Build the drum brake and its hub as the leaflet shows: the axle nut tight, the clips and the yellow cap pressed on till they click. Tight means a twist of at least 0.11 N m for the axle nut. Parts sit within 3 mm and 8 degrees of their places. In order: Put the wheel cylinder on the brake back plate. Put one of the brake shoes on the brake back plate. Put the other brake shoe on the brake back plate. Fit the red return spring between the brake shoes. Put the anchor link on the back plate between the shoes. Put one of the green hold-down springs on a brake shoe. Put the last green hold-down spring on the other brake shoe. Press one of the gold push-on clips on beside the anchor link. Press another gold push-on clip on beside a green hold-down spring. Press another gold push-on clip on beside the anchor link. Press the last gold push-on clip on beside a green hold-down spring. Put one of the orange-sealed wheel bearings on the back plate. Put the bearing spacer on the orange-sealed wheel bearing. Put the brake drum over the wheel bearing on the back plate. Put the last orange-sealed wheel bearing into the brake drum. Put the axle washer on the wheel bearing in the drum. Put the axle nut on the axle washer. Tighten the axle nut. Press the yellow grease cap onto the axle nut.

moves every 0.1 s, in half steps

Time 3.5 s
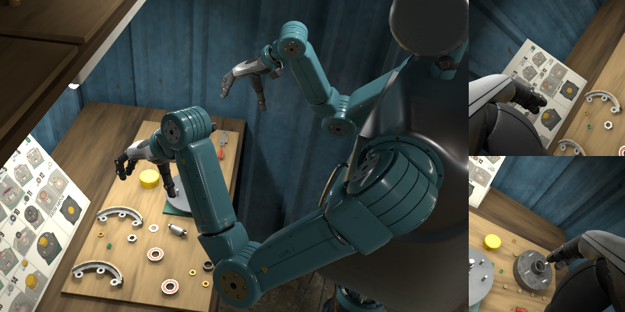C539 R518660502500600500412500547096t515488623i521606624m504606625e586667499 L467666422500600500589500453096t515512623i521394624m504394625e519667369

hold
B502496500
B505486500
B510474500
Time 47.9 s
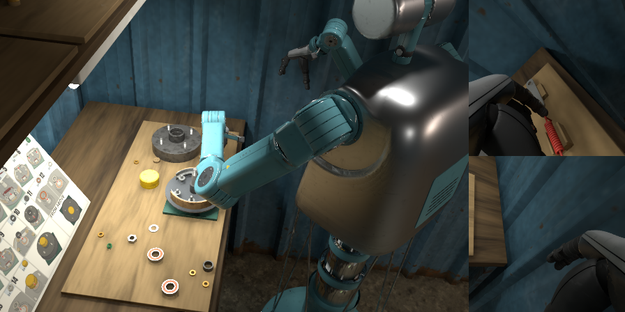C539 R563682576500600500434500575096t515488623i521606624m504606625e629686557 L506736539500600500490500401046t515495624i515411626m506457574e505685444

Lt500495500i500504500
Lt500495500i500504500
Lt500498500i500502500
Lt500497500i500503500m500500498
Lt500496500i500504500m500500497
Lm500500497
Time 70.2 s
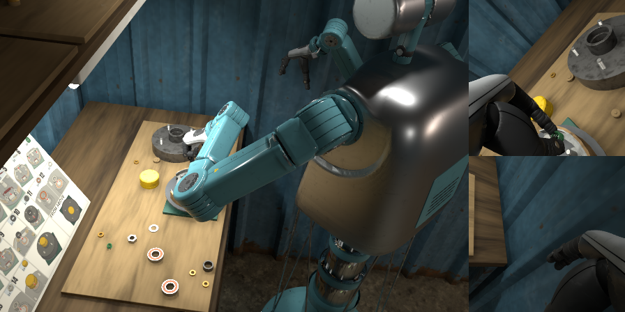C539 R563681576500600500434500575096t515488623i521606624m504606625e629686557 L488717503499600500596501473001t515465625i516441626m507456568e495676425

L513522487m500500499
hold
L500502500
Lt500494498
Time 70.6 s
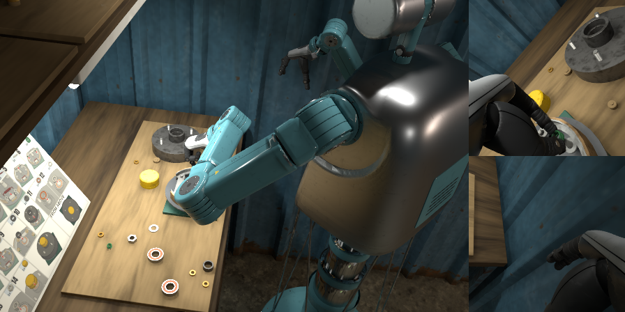C539 R563682576500600500434500575096t515488623i521606624m504606625e629686557 L489720502500600500596500473001t516465625i516441626m507456568e496676424

hold
hold
L500502500
L500504498
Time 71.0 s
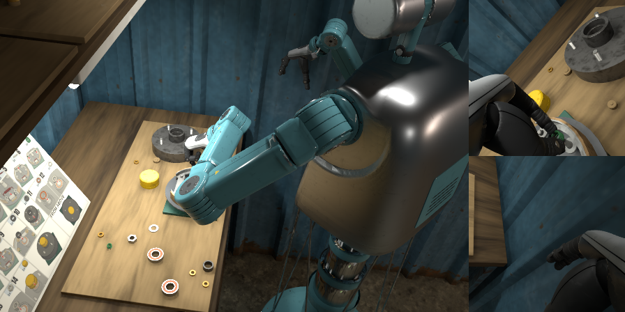C539 R563682576500600500434500575096t515488623i521606624m504606625e629686557 L489720502500600500596500473001t515465625i516441626m507456568e496676424

L500506498
L500506498
L500508498
L500508498
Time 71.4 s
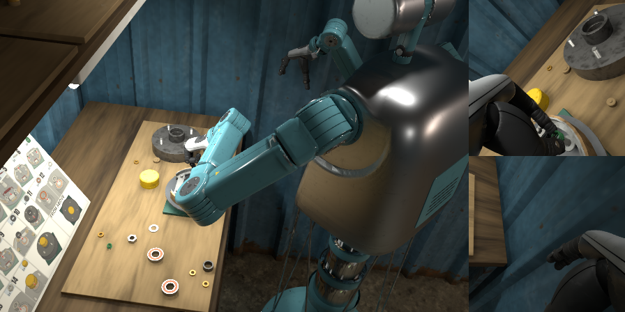C539 R563682576500600500434500575096t515488623i521606624m504606625e629686557 L489721501500600500596500473001t515465625i516441626m507456568e496677423

L500506498
L500506500
L500508500
L500510500
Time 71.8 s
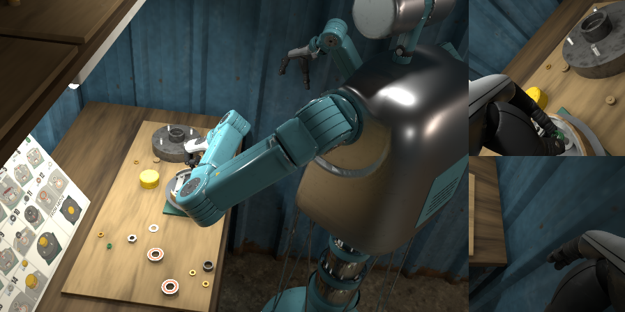C539 R563682576500600500434500575096t515488623i521606624m504606625e629686557 L489723501500600500596500473001t515465625i516441626m507456568e497677423

L500510500
L500510500
L500510500
L500510500
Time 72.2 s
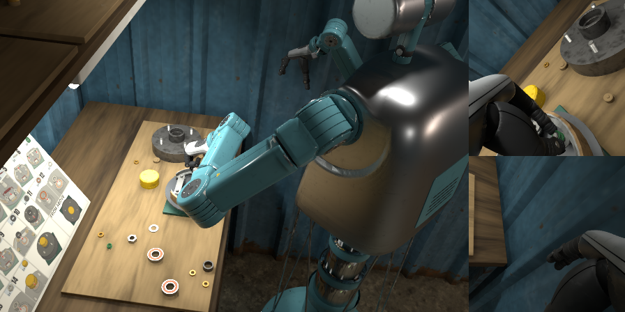C539 R563682576500600500434500575096t515488623i521606624m504606625e629686557 L489725501500600500596500473001t515465625i516441626m507456568e497678423

L500508500
L500506500
hold
hold
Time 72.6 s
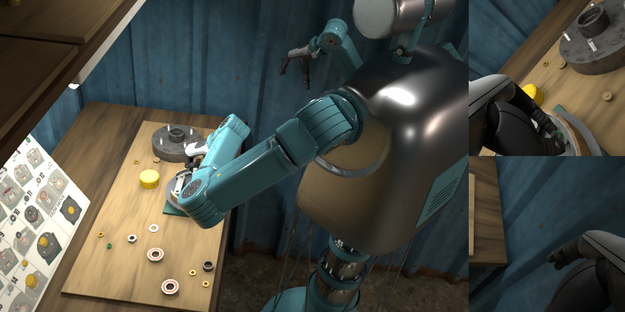C539 R563682576500600500434500575096t515488623i521606624m504606625e629686557 L489726501500600500596500473001t515465625i516441626m507456568e497678423

Lt501495499i500505498
Lt500498499i500502499
Lt500501500i500499500
Lt500501500i500499500
Lt500502500i500498500
Lt500502500i500498500
Lt500504500i500495500
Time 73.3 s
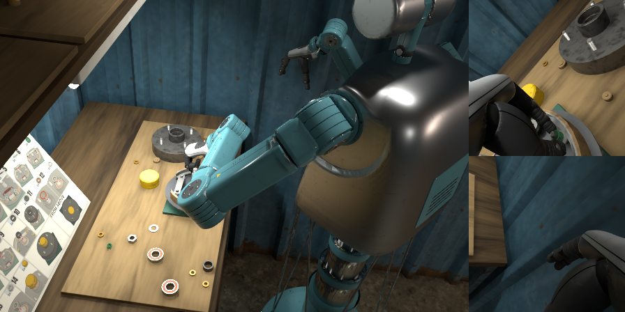C539 R563682576500600500434500575096t515488623i521606624m504606625e629686557 L489726501500600500596500473005t515468625i516439626m507456568e497678422

Lt500504500m500500502
Li499497500
Lm500500502
Lm500500502
hold
Lm499500502
Lm499500502
Lm500500502
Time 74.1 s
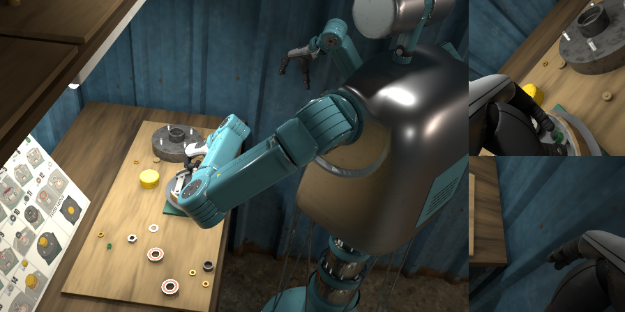C539 R563682576500600500434500575096t515488623i521606624m504606625e629686557 L489726501500600500596500473010t515471625i515435626m506456572e497678423

Li500501499m500500502
Lm500500502
L500498500
L500482500
L500460500
L490434499
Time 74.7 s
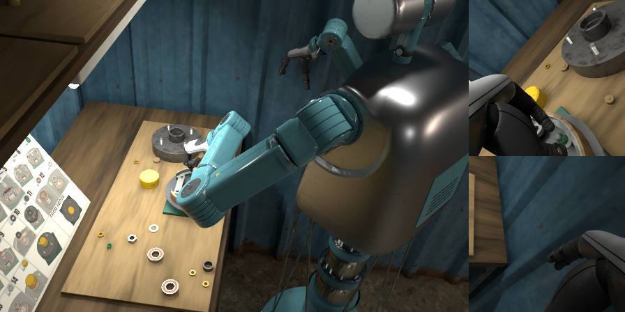C539 R563682576500600500434500575096t515488623i521606624m504606625e629686557 L489722501500600500596500473010t515471625i515436625m506456574e497677423

L473418497
L442438486e470458483
L409474474e473454461
L401504447e484452431
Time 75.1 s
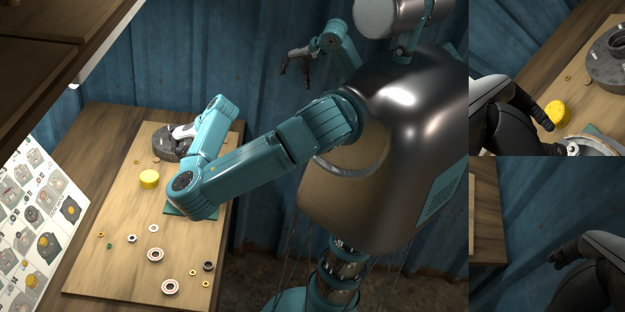C539 R563682576500600500434500575096t515488623i521606624m504606625e629686557 L477710499500600500596500473010t515471625i515436625m506456574e491669419

L416520419e494446408
L430528399
L434530395
L436530395
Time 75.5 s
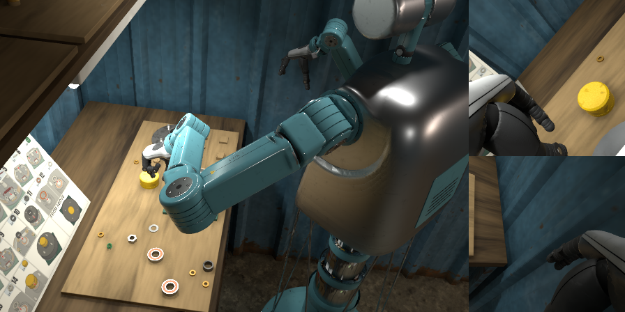C539 R563682576500600500434500575096t515488623i521606624m504606625e629686557 L461715479500600500596500473010t515471625i515436625m506456574e491657400

L436528395
L436528395
L436530395
L436530397
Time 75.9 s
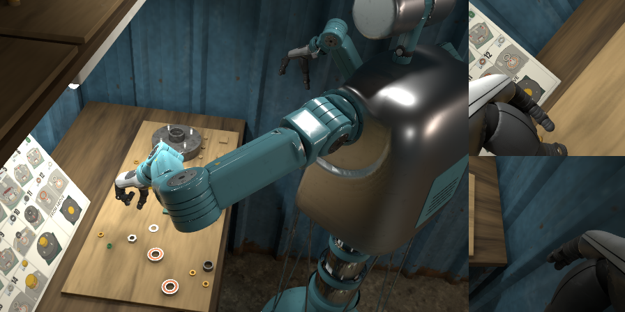C539 R563682576500600500434500575096t515488623i521606624m504606625e629686557 L447722456500600500596500473010t515471625i515436625m506456574e493641388

L438528398
L450522417
L465516442
L482508468
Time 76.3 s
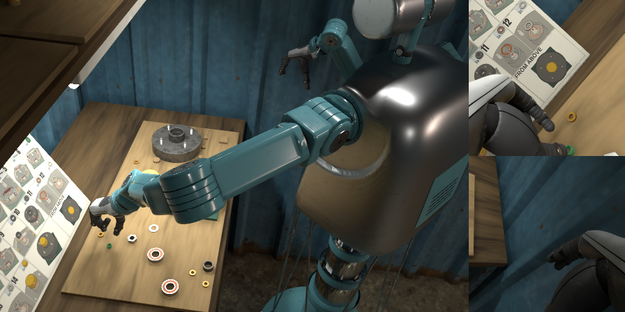C539 R563682576500600500434500575096t515488623i521606624m504606625e629686557 L436726439500600500596500473010t515471625i515436625m506456574e494634385

L493502489
hold
hold
L500514502i500499500
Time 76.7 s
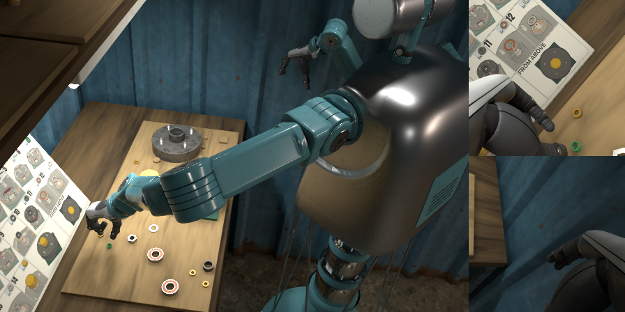C539 R563682576500600500434500575096t515488623i521606624m504606625e629686557 L435727437500600500596500473010t515471625i515436625m506456574e494633385

L502530502
L502544502
L502550502
L500540502
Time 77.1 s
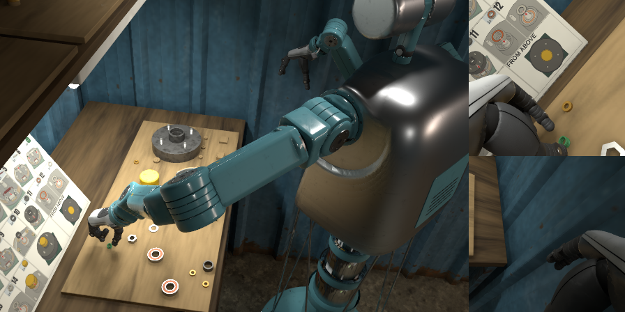C539 R563682576500600500434500575096t515488623i521606624m504606625e629686557 L435735438500600500596500473010t515471625i515435625m506456574e494641386

L500522500
L500508500
hold
hold
Lt500493499i500503500
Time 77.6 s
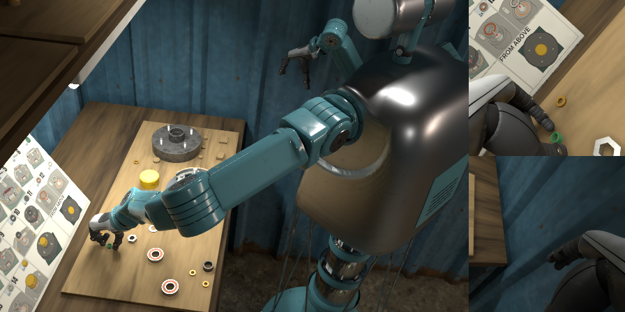C539 R563682576500600500434500575096t515488623i521606624m504606625e629686557 L435738438500600500596500473010t515471625i515435625m506456574e494644387

hold
Lt500494500i500504501
Lt500496500i500504500
Lt500496500i500505500
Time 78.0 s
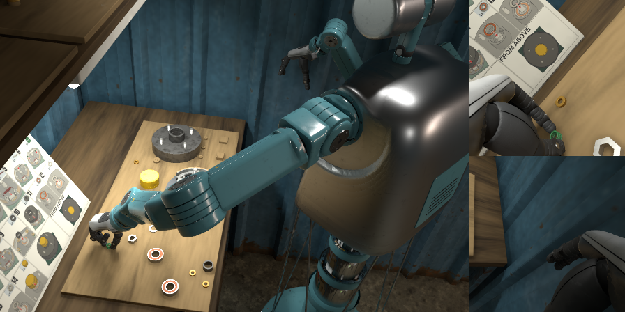C539 R563682576500600500434500575096t515488623i521606624m504606625e629686557 L435738438500600500596500473002t515465625i515439626m506456574e494644387

Lt500498499i500503499
Lt501495498i501506498m500500498
Lm500500497
Lt501494498i501506498m500500497
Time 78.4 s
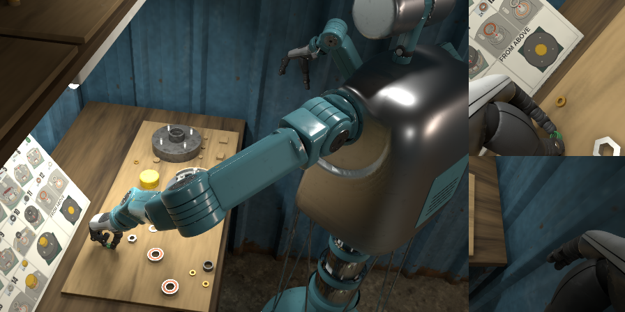C539 R563682576500600500434500575096t515488623i521606624m504606625e629686557 L435738438500600500596500473001t515464624i516440625m506456572e494644387

Lm500500497
Li501505499m500500497
Lm500500497
hold
L500490502m500500497
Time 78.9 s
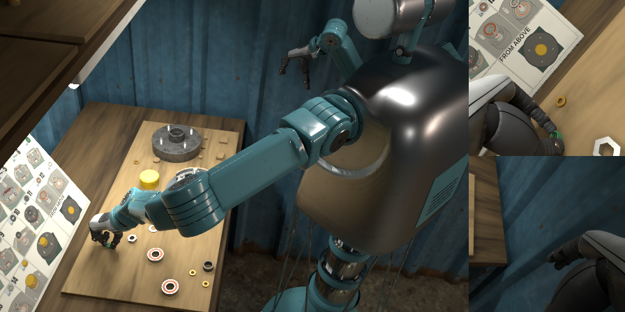C539 R563682576500600500434500575096t515488623i521606624m504606625e629686557 L435738438500600500596500473001t515464624i516440626m506456568e494644387

L500468502
L515452512502496500500
L546450531502490500500
L572456550500486500500
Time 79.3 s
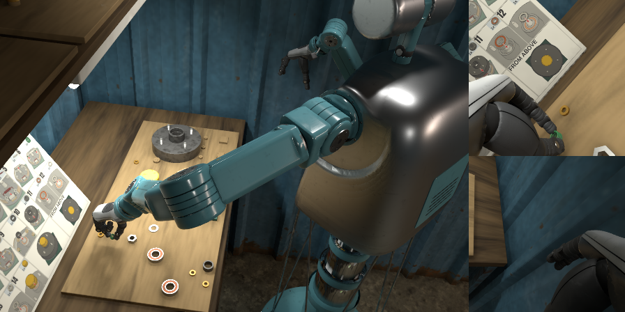C539 R563682576500600500434500575096t515488623i521606624m504606625e629686557 L440730441500600501597500476001t515464624i516440626m506456566e494636385

L590464564500484500500
L597470572500482500500
L599472573500480500500
L601472571500480498500e497572528
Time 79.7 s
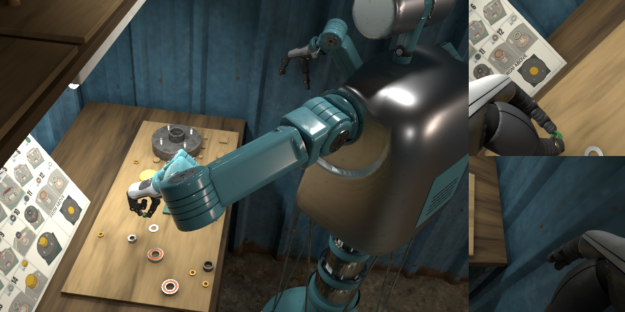C539 R563682576500600500434500575096t515488623i521606624m504606625e629686557 L460722455499600501599501489001t515464624i516440626m506456566e493642387

L601472571500480498500e497586543
L596474570498480498500
L590478566498482500500
L570494550498486500500
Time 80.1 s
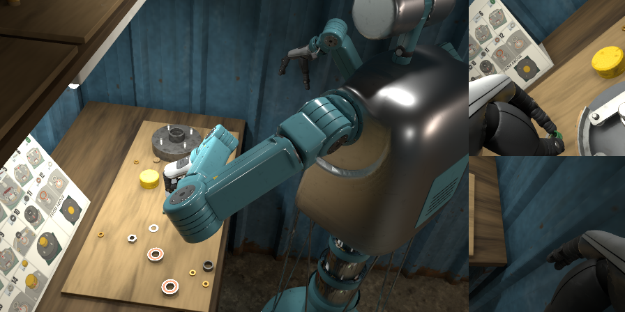C539 R563682576500600500434500575096t515488623i521606624m504606625e629686557 L481716470499600501600501504001t515464624i516440626m506456566e494662398

L542518530
L517526512
L506516503500498498500
hold
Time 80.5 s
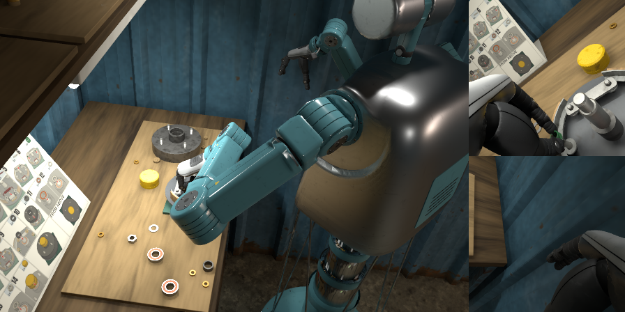C539 R563682576500600500434500575096t515488623i521606624m504606625e629686557 L486720474500600500600500507001t515464624i516440626m506456566e496670404

L500500500500500500500
hold
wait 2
L500502500
L502504500
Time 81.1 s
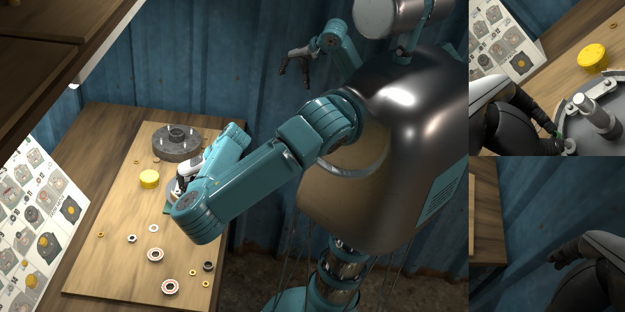C539 R563682576500600500434500575096t515488623i521606624m504606625e629686557 L486720474500600500600500507001t515464624i516440626m506456566e496670404

L502506500
L502508500
L502508500
L502506500
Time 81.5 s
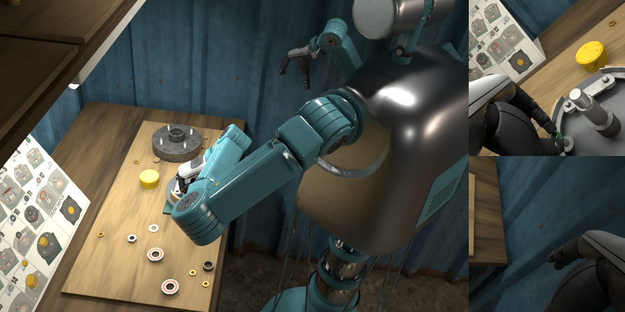C539 R563682576500600500434500575096t515488623i521606624m504606625e629686557 L487721474500600500600500507001t515464624i516440626m506456566e496670404

L500506500
L500508500
L500508500
L500508500
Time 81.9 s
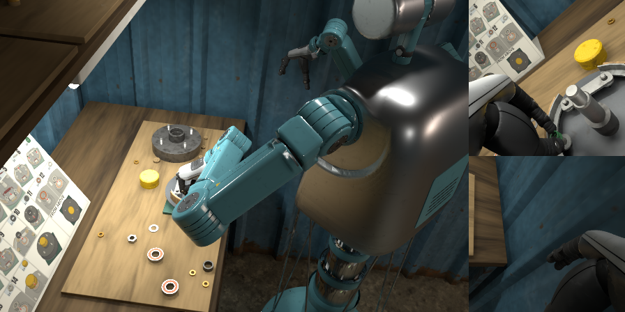C539 R563682576500600500434500575096t515488623i521606624m504606625e629686557 L487723474500600500600500507001t515464624i516440626m506456566e497671404

L500510500
L500510500
L500508500
L500508500
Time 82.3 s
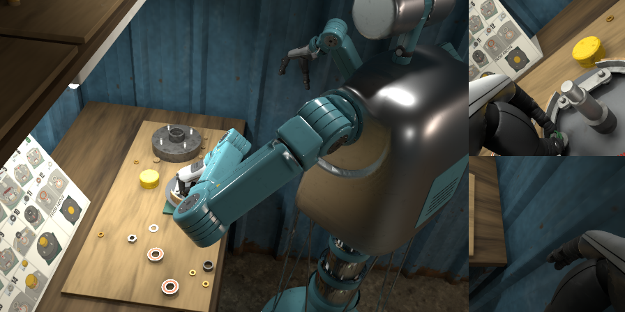C539 R563682576500600500434500575096t515488623i521606624m504606625e629686557 L487725474500600500600500507001t515464624i516440626m506456566e497671404

L500508500
L500506500
L500504500
hold
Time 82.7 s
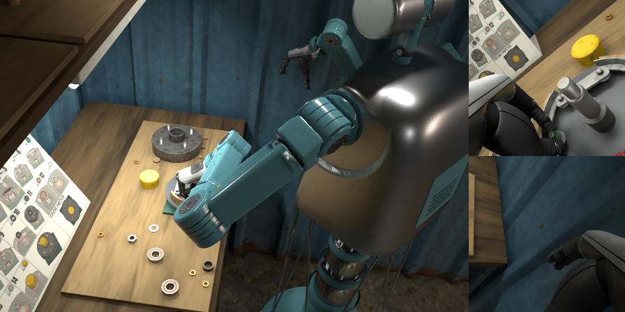C539 R563682576500600500434500575096t515488623i521606624m504606625e629686557 L487726474499600500600501507001t515464624i516440626m506456566e498672404

hold
L498502500t501496500i500505499
L496500498t500499500i500502500
Lt500500499i500499500
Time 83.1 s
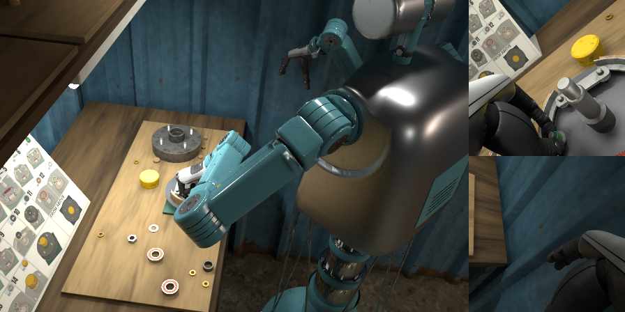C539 R563682576500600500434500575096t515488623i521606624m504606625e629686557 L487726474500600500600500507002t515465625i516441626m506456566e498672404

Lt500501499i500498500
L500502500t500501500i500497500
L500500500t500502500i500497500
L500488500t500503500i499495500
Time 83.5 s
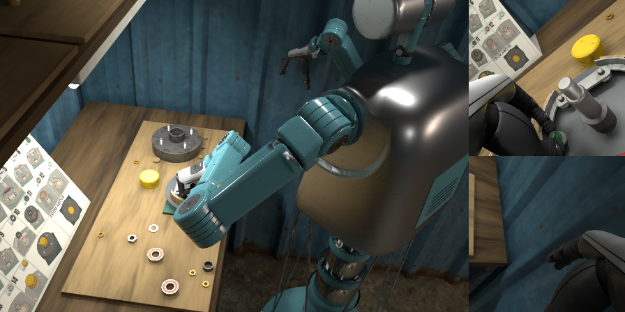C539 R563682576500600500434500575096t515488623i521606624m504606625e629686557 L487726474500600500600500507005t515467624i516438626m506456566e498672404

L498476500i499495500
L498470500t500502500i499498500m500500502e490486501
L500474500t500502500m500499504e490486501
L502484500i500501499m500500504
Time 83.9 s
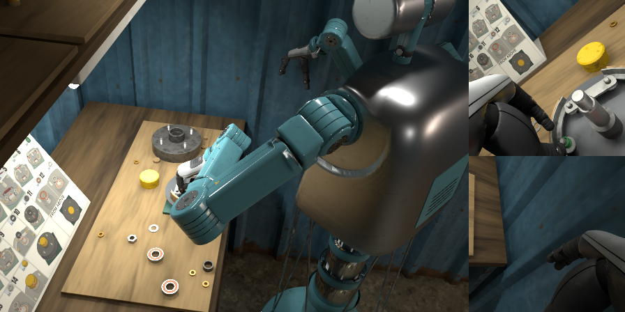C539 R563682576500600500434500575096t515488623i521606624m504606625e629686557 L486720474499600500600501507010t515470624i515434626m507456569e496669404

Lm500499504
Li500501500m500500502
Lm500500502
Lm500500502
Lt500505501i499495501
Lt500517503i499481502m500500502
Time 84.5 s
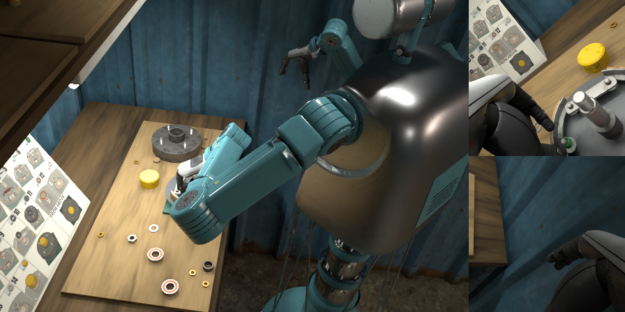C539 R563682576500600500434500575096t515488623i521606624m504606625e629686557 L486720474500600500600500507011t515471624i515434626m507456573e496669404

Lt500531501i499468500
Lt501534498i500467497m500501501
Lt501525496i502479496
hold
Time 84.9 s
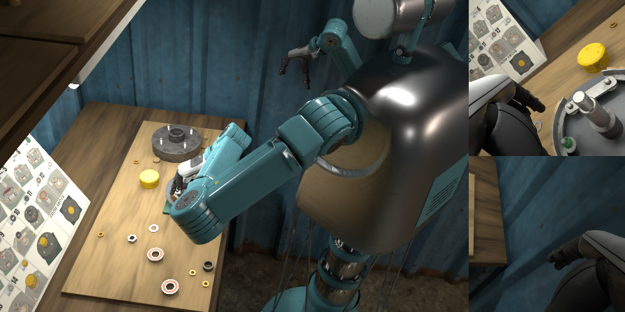C539 R563682576500600500434500575096t515488623i521606624m504606625e629686557 L486720474500600500600500507065t515507624i515397625m507456574e496669404

Li501497499
hold
Lt500501500
hold
hold
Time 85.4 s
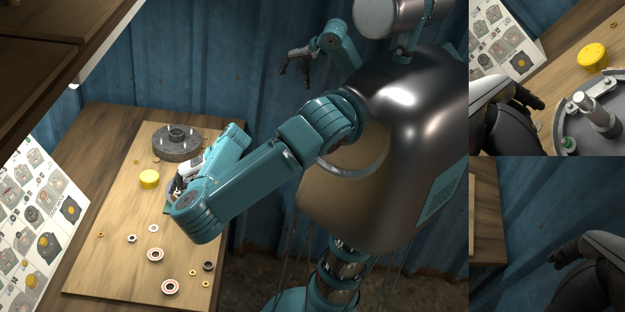C539 R563682576500600500434500575096t515488623i521606624m504606625e629686557 L487720474500600500600500507071t515512623i516396624m507457574e496669404

hold
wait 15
L500484500t500494502i500503501
L500468496t500488501i500509501
L502470478500504500500t500485501i500513501
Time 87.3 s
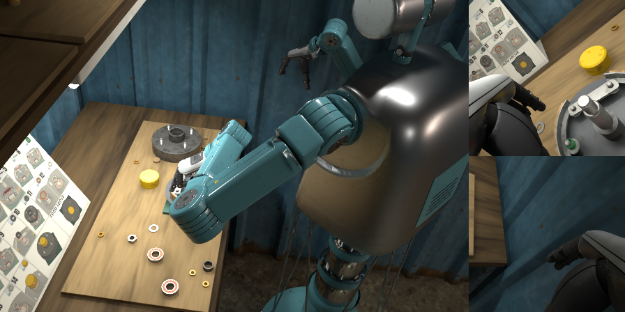C539 R563682576500600500434500575096t515488623i521606624m504606625e629686557 L487716474500600500600500507063t515506625i516401626m507457574e495668404

L503482455500508500500t500489498
L506506427500514500500t500492493i500504497
L508526407500518500500t500490486i499506489
L511536398500520500500t500490485i500511482
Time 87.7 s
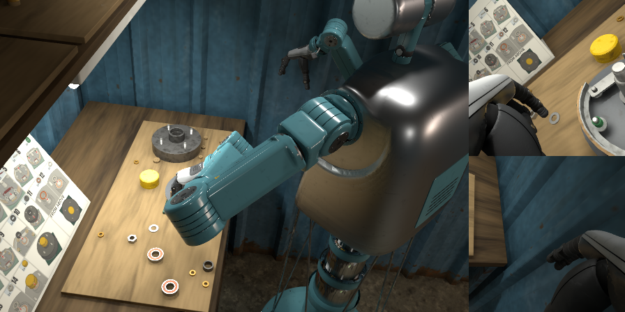C539 R563682576500600500434500575096t515488623i521606624m504606625e629686557 L487717459499600500600501498041t516491618i515413623m507457574e495652390

L510538396500520500500t501490489i501510485
L510538396500520498500t501488494i501509492
L510536396500520498500t501492498i501510498
L510536396500518500500i501505499
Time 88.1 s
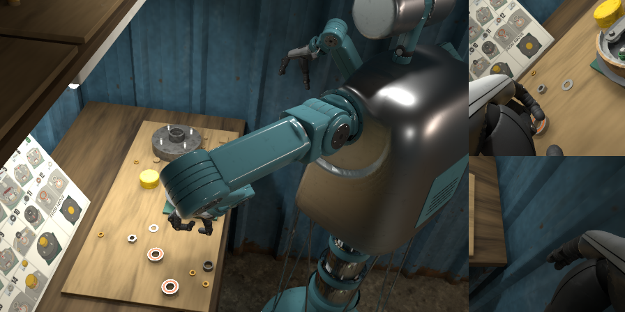C539 R563682576500600500434500575096t515488623i521606624m504606625e629686557 L490725437499600500599501483020t517477607i517428608m507457574e494627384

L511534402500516500500t500499500i501505500
L508526425500514498500
L505516451498510498500
L502508478i500501499
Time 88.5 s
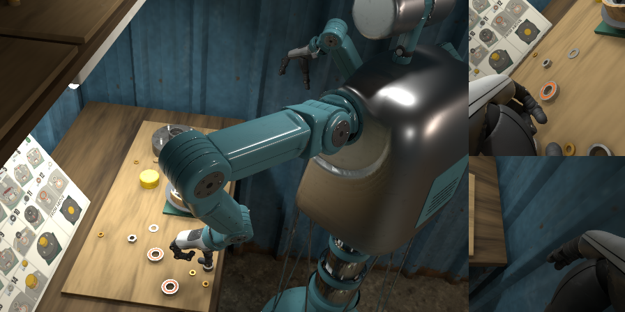C539 R563682576500600500434500575096t515488623i521606624m504606625e629686557 L491730421500600500596500473017t517476607i517432608m507457574e494620385

L499502494t500496498i500506498m500500498
Lt501498500i499500500m499500500
L500500500t500497499i500503499m500500499
L500502500t500500501i499497501m500500501
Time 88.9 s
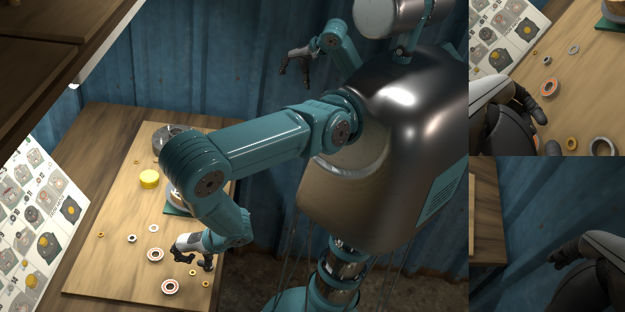C539 R563682576500600500434500575096t515488623i521606624m504606625e629686557 L491731420500600500596500473013t517473606i518435607m506457573e494620385

L500516500i500498501
L500530500
L500544500i500499500
L500552500
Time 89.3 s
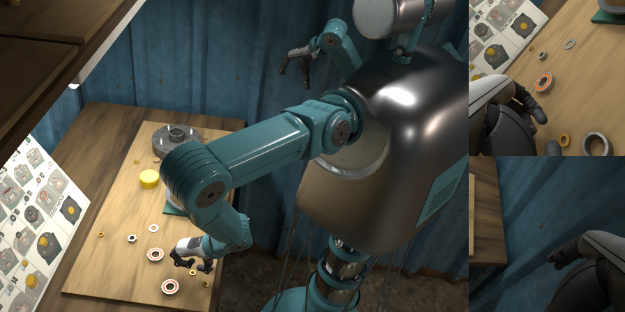C539 R563682576500600500434500575096t515488623i521606624m504606625e629686557 L491737420500600500596500473014t517473607i517433608m506457574e495626383

L500542500
L500524502
L500510502
hold
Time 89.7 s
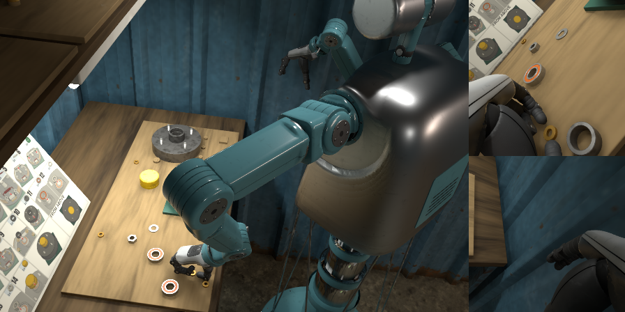C539 R563682576500600500434500575096t515488623i521606624m504606625e629686557 L491743420500600500596500473014t517474606i517433607m506457574e496633382

hold
Lt501497500i500502501
Lt501495500i500504501
hold
Li500505500
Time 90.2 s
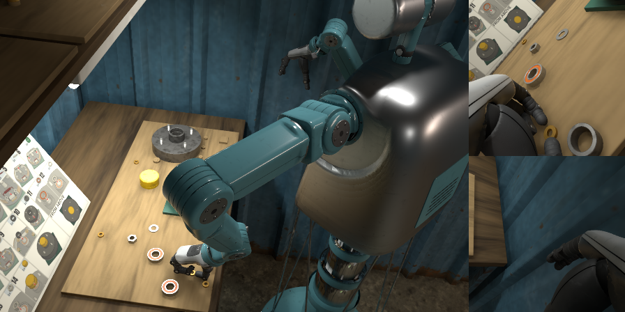C539 R563682576500600500434500575096t515488623i521606624m504606625e629686557 L491743420500600500596500473009t518470606i517435607m506457574e496633382

Li501505500
Lt500499500
Lt500498500i500504501
Lt500497500i500504500
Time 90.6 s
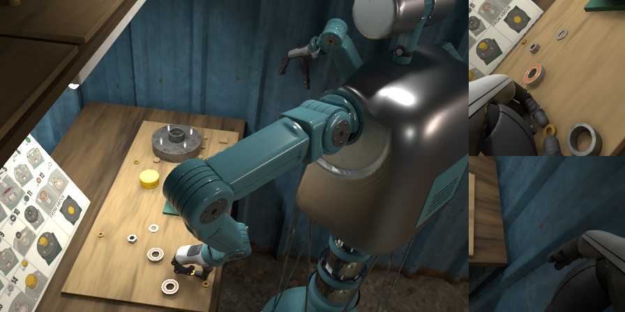C539 R563682576500600500434500575096t515488623i521606624m504606625e629686557 L491743420500600500596500473005t518468606i518439607m506457574e496633382

Lt500501500i500501500
Lt500499499i500502499m500500498
Lm500500497
Lt500498499i500503499m500500497
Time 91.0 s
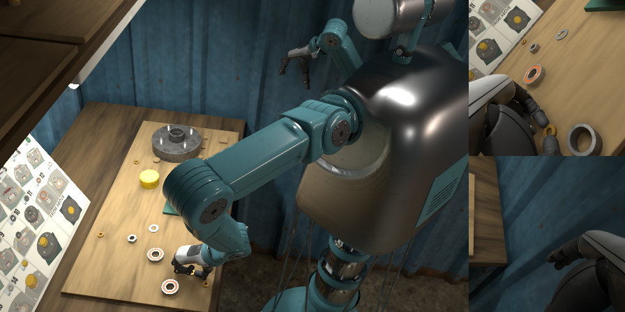C539 R563682576500600500434500575096t515488623i521606624m504606625e629686557 L491743420500600500596500473004t517468606i518440607m506457572e496633382

Lm500500497
Lm500500497
Lm500500497
L502498498m500500497
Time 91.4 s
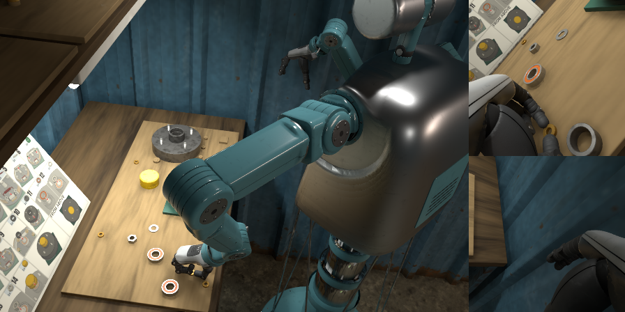C539 R563682576500600500434500575096t515488623i521606624m504606625e629686557 L491743420500600500596500473004t517467606i518440607m507456568e496633382

L502480500
L500454504
L493426527500502500500t500498499m500499499
L484412554
